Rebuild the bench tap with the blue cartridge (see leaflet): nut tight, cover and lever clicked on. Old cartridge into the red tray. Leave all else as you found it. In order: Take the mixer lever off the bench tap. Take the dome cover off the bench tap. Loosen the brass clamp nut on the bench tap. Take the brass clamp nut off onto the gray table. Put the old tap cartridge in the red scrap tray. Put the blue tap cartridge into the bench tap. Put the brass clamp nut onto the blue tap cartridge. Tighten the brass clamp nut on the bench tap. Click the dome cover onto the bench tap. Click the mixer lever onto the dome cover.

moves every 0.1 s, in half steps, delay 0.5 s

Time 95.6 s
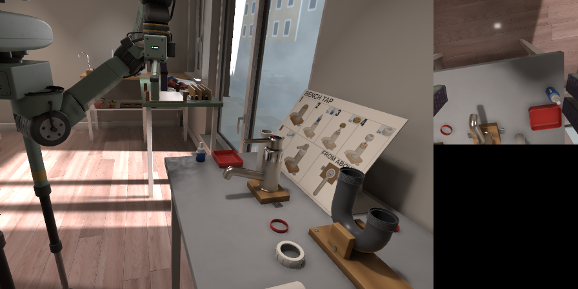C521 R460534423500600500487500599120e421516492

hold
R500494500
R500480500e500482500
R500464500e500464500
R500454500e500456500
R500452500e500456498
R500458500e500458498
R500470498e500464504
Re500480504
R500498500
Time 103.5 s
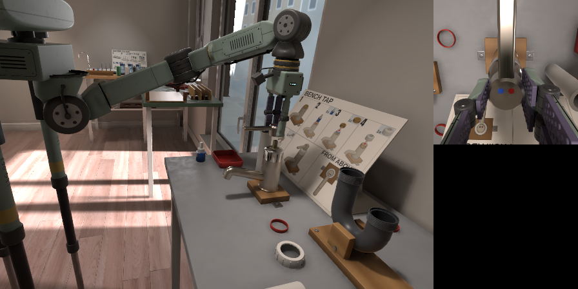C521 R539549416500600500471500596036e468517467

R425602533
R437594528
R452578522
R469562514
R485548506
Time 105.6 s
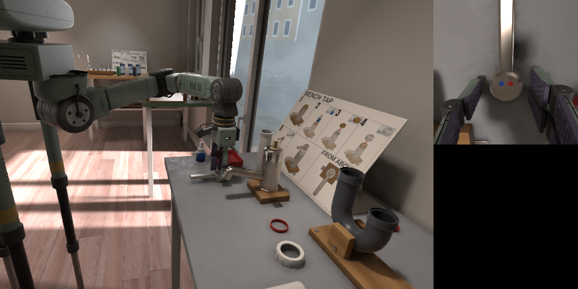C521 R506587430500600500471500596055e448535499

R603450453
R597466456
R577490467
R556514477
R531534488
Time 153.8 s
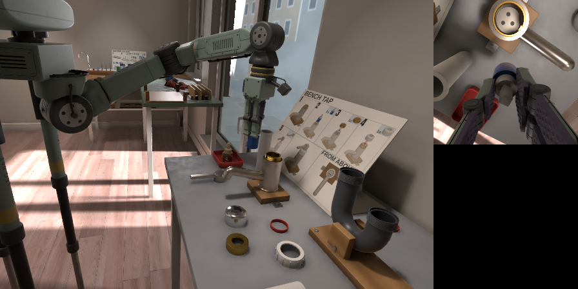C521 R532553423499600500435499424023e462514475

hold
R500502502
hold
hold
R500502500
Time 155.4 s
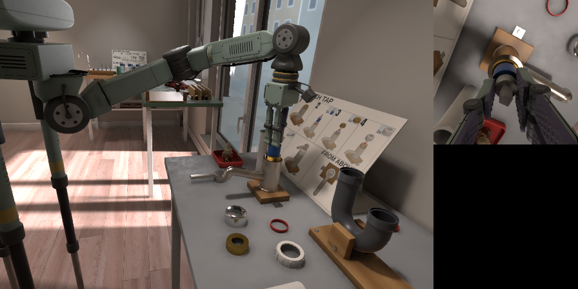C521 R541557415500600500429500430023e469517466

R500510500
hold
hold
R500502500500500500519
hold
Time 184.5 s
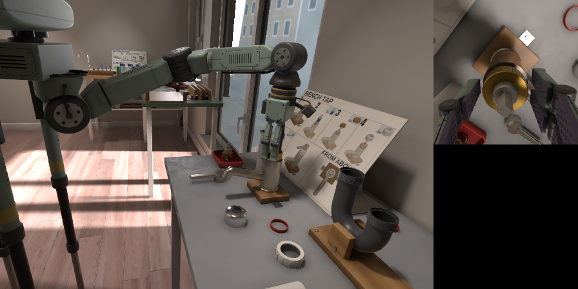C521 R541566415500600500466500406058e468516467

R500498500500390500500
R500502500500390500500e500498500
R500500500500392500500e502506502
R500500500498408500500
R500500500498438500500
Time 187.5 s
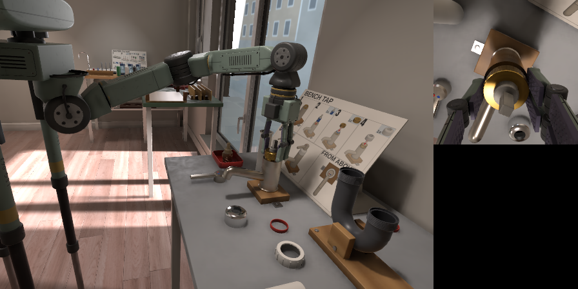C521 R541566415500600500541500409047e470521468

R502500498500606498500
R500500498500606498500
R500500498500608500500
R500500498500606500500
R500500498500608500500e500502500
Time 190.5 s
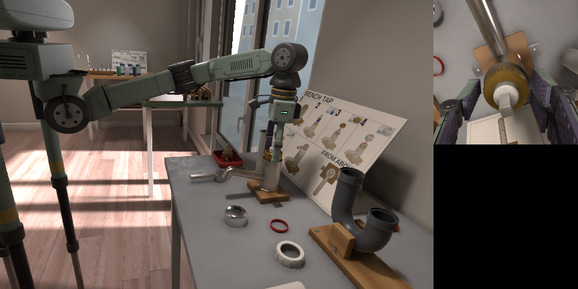C521 R542566415500600500507500600061e472526468

R500446500
R498438498
R493448489500498500500
R483464478500496500507
R467492458500494500500
R452514437500490500500
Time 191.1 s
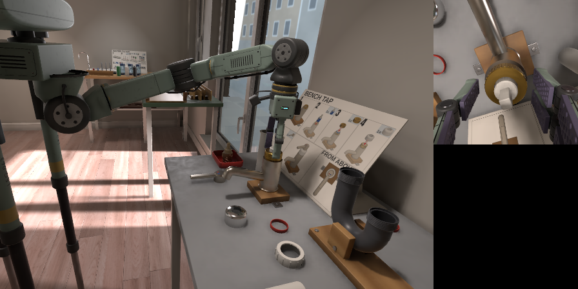C521 R542559415500600500507500600061e472523466

R440534423500488500500
R436544417500486500500
R436556417500486500500
R440566423498486500500
R452582437498486502500
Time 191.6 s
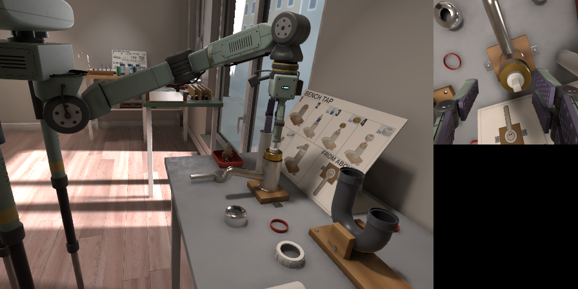C521 R536551408500600500503500600068e471519464

R464588452498486502500
R478582470498490502500
R490562487498492500500
R495544495
R498528498500498500500
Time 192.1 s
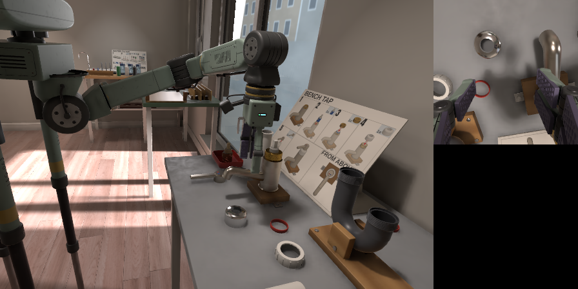C521 R520566386501600500490500600068e474524462

hold
hold
hold
hold
R500516500
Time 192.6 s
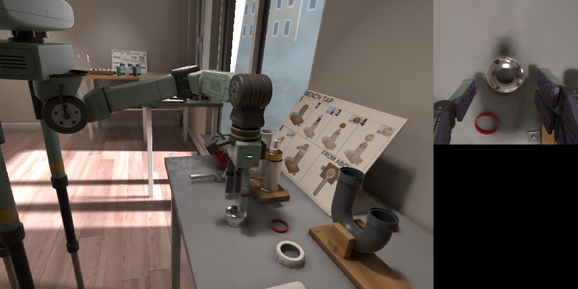C521 R515584381500600500482500598068e476531462

R500534500
R500542500
R500538500
R500528500
R500516500
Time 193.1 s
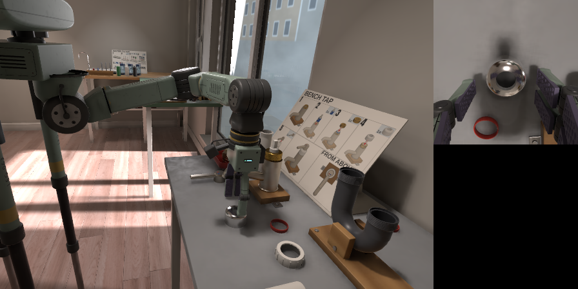C521 R515585381500600500482500598068e476531462

R500508500
hold
hold
R500498500500498500460
R500498500500498500460
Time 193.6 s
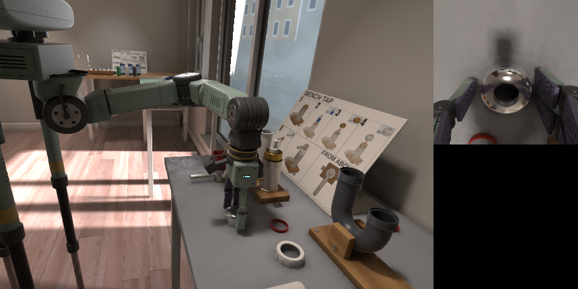C521 R516594381500600500482500598068e477535462

R500500500500500500460
R500500500500500500460
R500500500500500500460
R500500500500500500490
R500500500500500500490
R500500500500500500490
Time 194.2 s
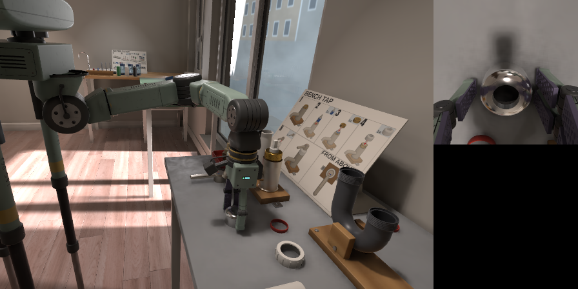C521 R516594381500600500481500598061e477536462

hold
hold
hold
hold
R500480500
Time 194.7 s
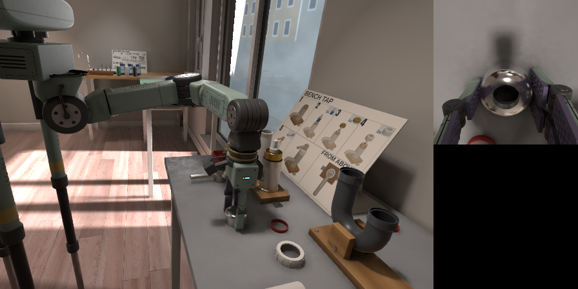C521 R516594381500600500481500598052e477536462

R502454502
R509420511500498500500
R517398524500494500500
R531394543500494500500
R545396559500494500500
R557408574500494502500
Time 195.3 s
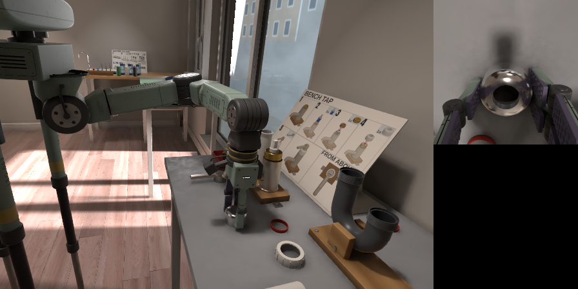C521 R516592381500600500481500598052e476533462

R562418581502494500500
R564430583502494500500
R562440581502494500500
R552460568
R540480550502496498500
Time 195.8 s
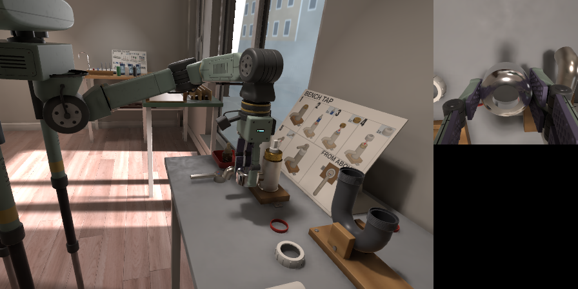C521 R524565391500600499477501597052e472522464

R524500529
R512512515
R505512505
hold
hold
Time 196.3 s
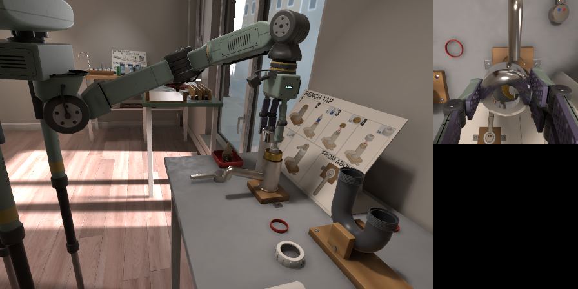C521 R539549412499600499472500596052e471517463

R500502500
R500506500
R500520500
R500532500
R500538500
R500538500
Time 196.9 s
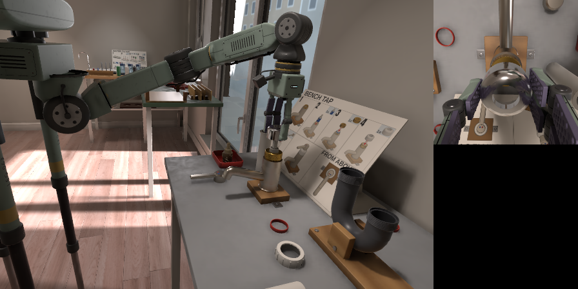C521 R542550415500600500471500596052e471518463

R500530500
R500522500
R500518500
R500518500
R500518500
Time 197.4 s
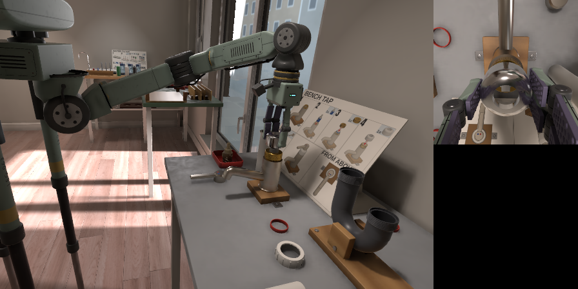C521 R542558415500600500471500596052e471521466

R500518500
R500512500
hold
hold
R500506500
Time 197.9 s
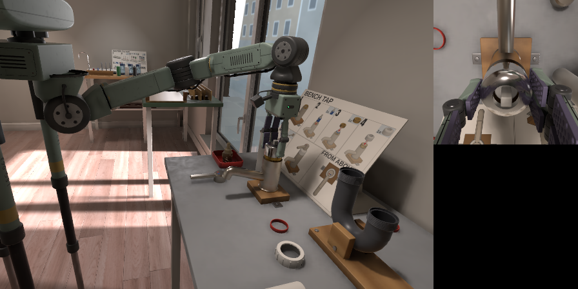C521 R542563415500600500471500596052e471524467

R500512500
R500518500
R500522500
R500526500
R502528500
hold
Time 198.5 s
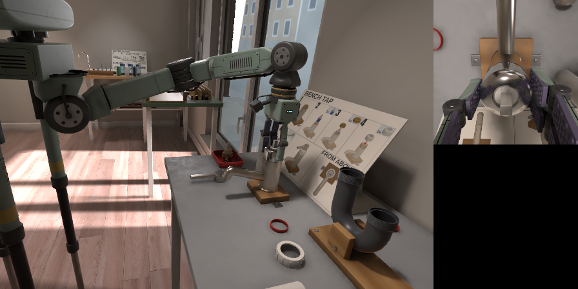C521 R542565415501600500471500596052e471525468

R500524500
R500514500
R500506500
R500504500
hold
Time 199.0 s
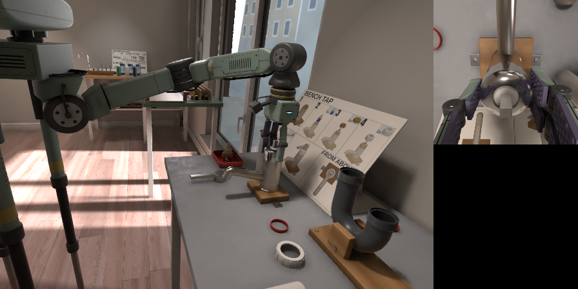C521 R542566415501600500471500596053e471525468

hold
R500504500500500502516
hold
hold
hold
hold
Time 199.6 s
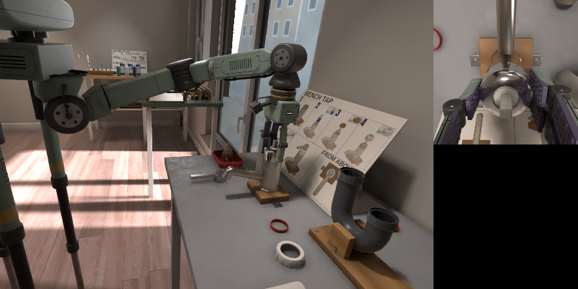C521 R542566415501600500471500596052e471525468

hold
R500488500
R500470500
R500450500
R500436500
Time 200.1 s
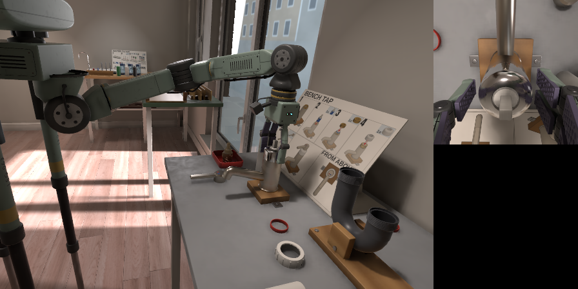C521 R541567415500600500471500596068e471525468

R494440503
R483460506
R466494516500500500486
R445532525
R425560533
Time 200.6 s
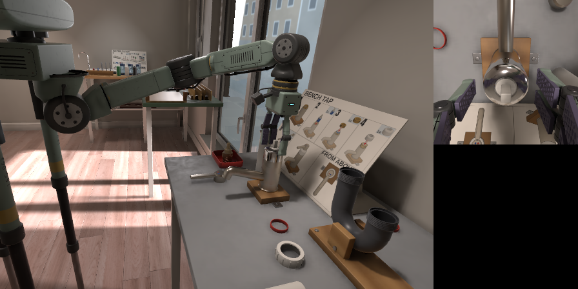C521 R542557415500600500471500596068e471521465

R416578538
R412584541
R410586539e437536582
R419580534
R443568525
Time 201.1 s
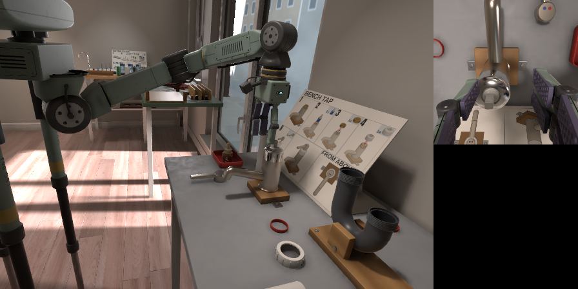C521 R530559420500600500471500596054e464521477

R464556516
R481540508
R492524503
hold
hold
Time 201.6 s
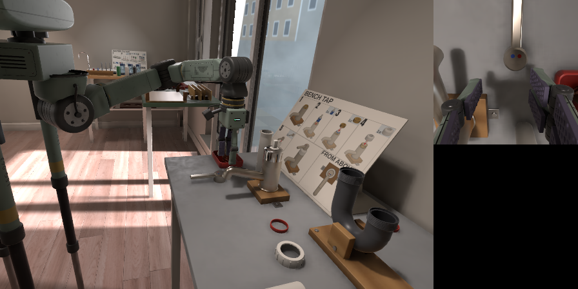C521 R509580429501600500471500596054e450530497

hold
R500514500
R500530500
R500538500
R500534500
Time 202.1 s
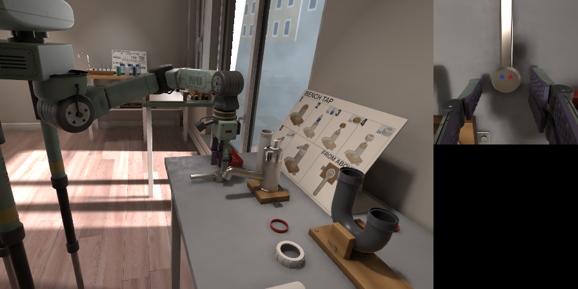C521 R506586430500600500471500596054e448533499

R500526500
R500518500
R500508500
hold
hold
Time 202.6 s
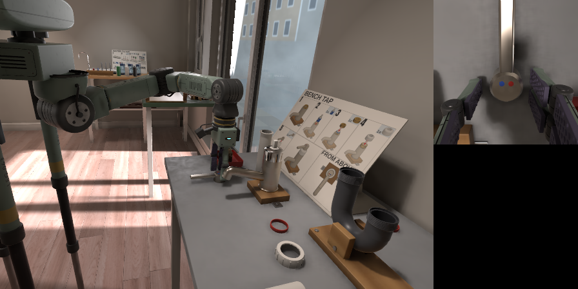C521 R506593430500600500471500596054e448537499

R500500500500500500460
R500500500500500500460
R500500500500500500460
R500500500500500500460
R500500500500500500461
hold
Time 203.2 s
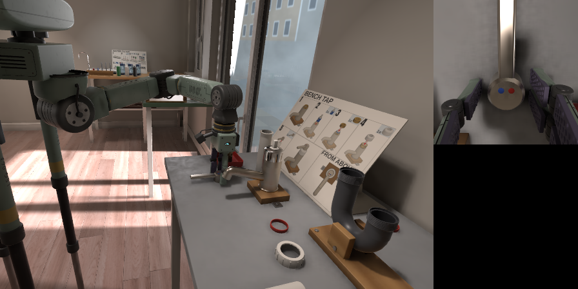C521 R506595430500600500471500596054e448538499

hold
hold
hold
hold
R500482500
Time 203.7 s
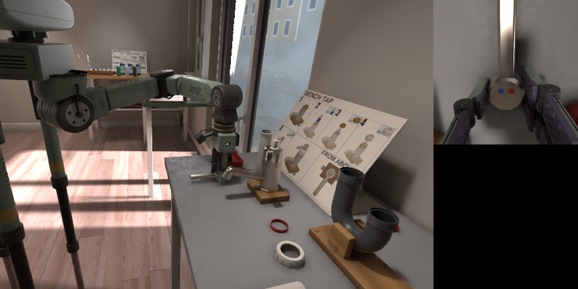C521 R506595430500600500471500596037e448538499

R504458498
R519430492
R537410486
R554404477
R567406470
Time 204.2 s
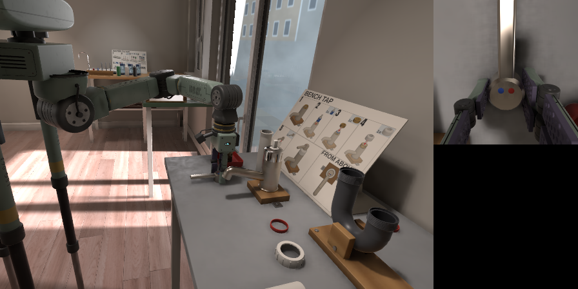C521 R506595430500600500471500596036e448537499

R578408464
R580414464
R580418464
R573430467
R559452475
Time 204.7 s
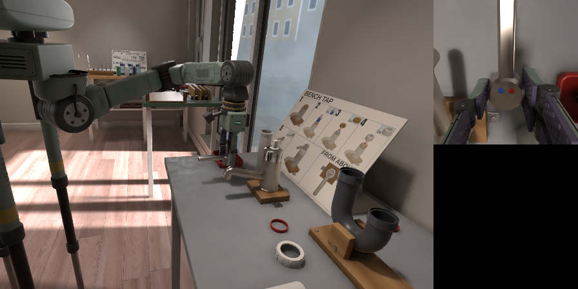C521 R515573426499600500471500596036e456526489

R548472480
R531494488
R513508494
R504510500
hold
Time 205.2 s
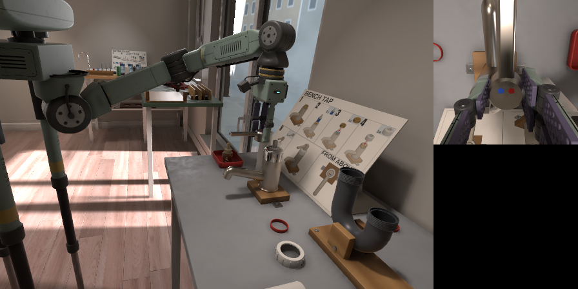C521 R536552417499600500471500596036e468517467

hold
hold
R500502500
R500504502
R500506502
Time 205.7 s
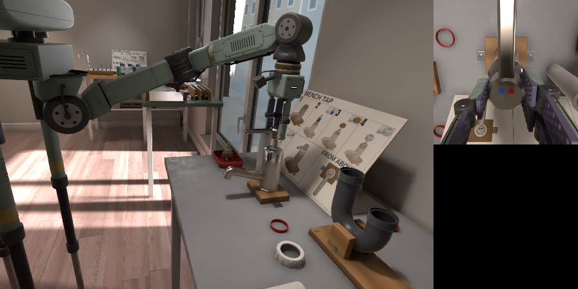C521 R541551415500600500471500596036e471517463

R500508500
R500512500
R500514500
R500514500
R500514500
R500516500500502500500
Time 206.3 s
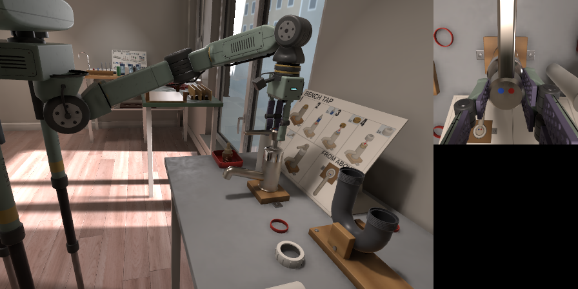C521 R541552415500600500471500596036e471518464

R500514500
R500508500
hold
hold
R500506500
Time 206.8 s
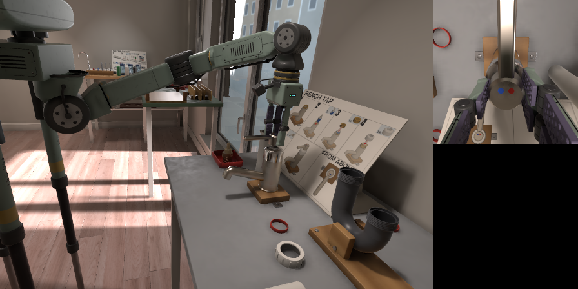C521 R541557415500600500472500596036e471520465

R500510500
R500516500
R500520500
R500522500
R500524500
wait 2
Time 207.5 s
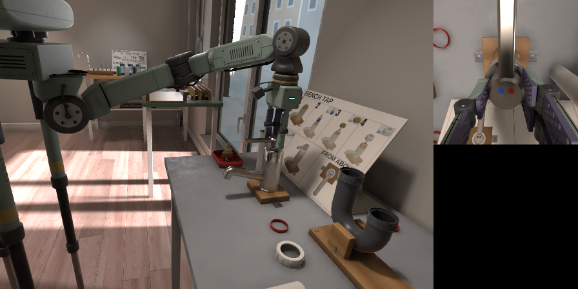C521 R541557415501600500472500596036e471521466

R500514500
R500506500
R500504500
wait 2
R500500500500500500500
hold
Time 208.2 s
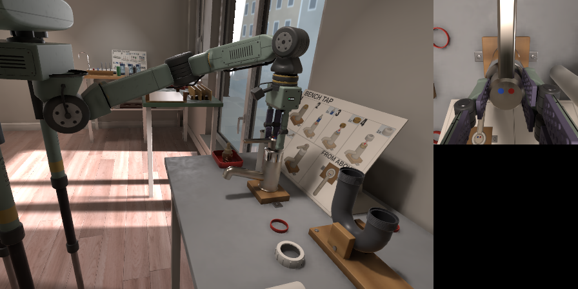C521 R541557415501600500472500596036e471521466

hold
hold
R500500500500500500518
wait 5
R500494500
R500476500
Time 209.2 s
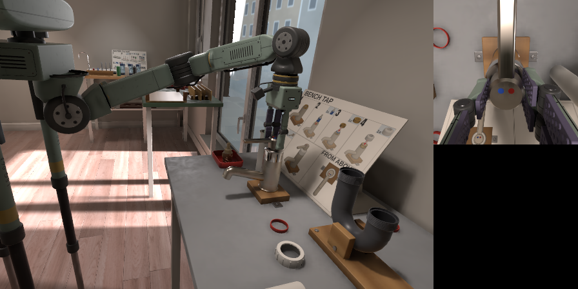C521 R541557415501600500472500596047e471521466

R494454499
R481436494
R460426489500500502526
R433422478
R414432474500500500500
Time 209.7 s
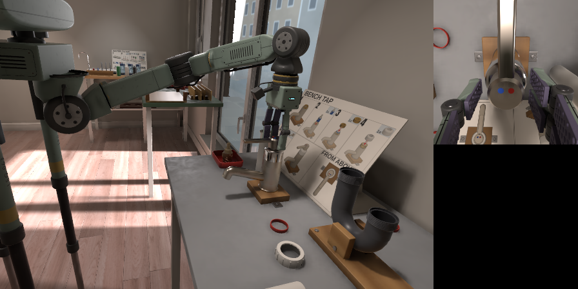C521 R541556415500600500472500596055e471520465

R415448476
R435472482
R460496487
R479510492
R492510497
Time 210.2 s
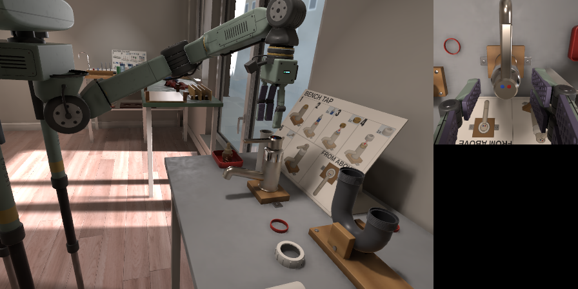C521 R530538411500600500472500596065e465510466

hold
hold
hold
hold
hold
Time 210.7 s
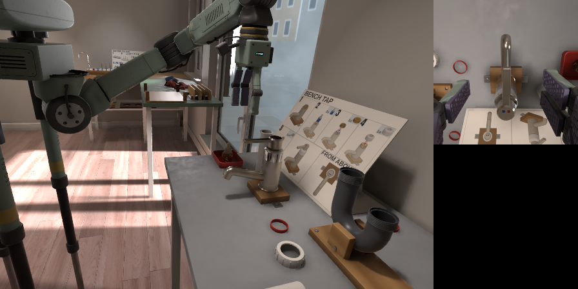C521 R517534407501600500472500596081e462508470

hold
hold
hold
hold
hold
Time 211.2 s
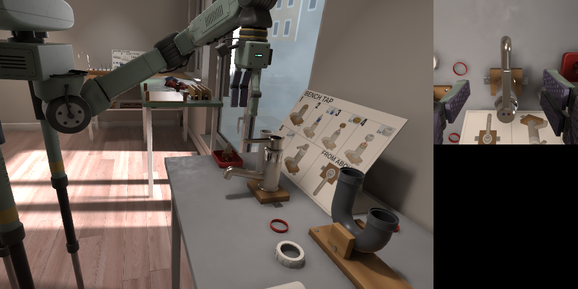C521 R517534407500600500472500596081e462508470

hold
hold
hold
hold
hold
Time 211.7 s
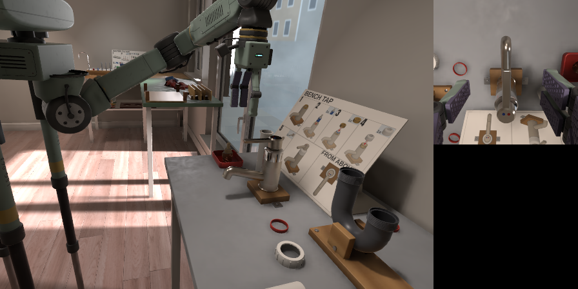C521 R517534407500600500472500596081e462508470

done
